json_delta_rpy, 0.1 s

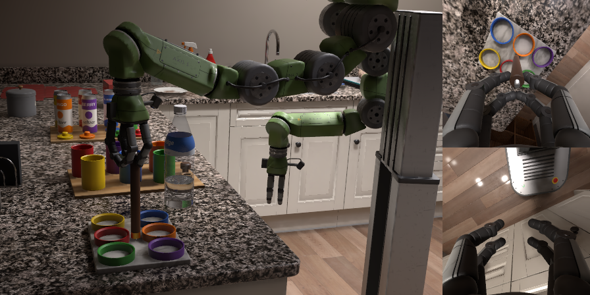R 245 -199 809, 0 0 -100, 12 99 0, 40, tips 18 -28 147, 18 28 146, -18 28 146, -18 -28 146. L 622 444 1114, 0 0 -100, -74 67 1, 16, tips 19 16 146, 18 -15 146, -18 -6 142, -18 6 143. Base. Camera 388 1614 1471, 3 -96 -26, -100 -3 3

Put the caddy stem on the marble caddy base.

{"right": {"grip": 0.32}, "left": {"position": {"x": 1.1, "y": -3.4, "z": -0.1}, "rotation": {"roll": 0.2, "pitch": 0.1, "yaw": -12.1}, "grip": 0.01}}
